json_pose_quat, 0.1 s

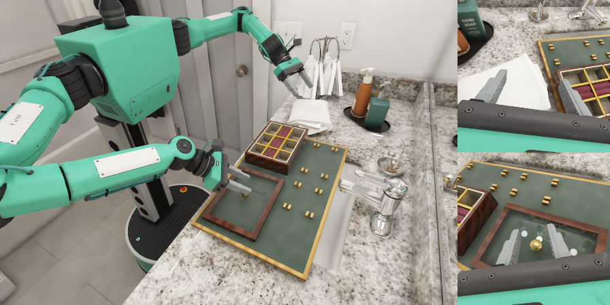R 589 -149 86, 69 41 -60, 51 -86 0, 42. L 598 325 169, 74 -27 -62, -34 -94 0, 82. Base. Camera 822 -574 599, -43 65 -63, 86 50 -7
{"right": {"position": [0.589, -0.149, 0.086], "rotation": [0.118, -0.862, -0.234, -0.434], "gripper": 0.042}, "left": {"position": [0.598, 0.325, 0.169], "rotation": [0.076, 0.886, -0.152, 0.431], "gripper": 0.082}, "base": [0.000, 0.000, 0.000]}

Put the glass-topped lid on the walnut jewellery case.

{"right": {"position": [0.587, -0.148, 0.062], "rotation": [0.118, -0.863, -0.233, -0.432]}}
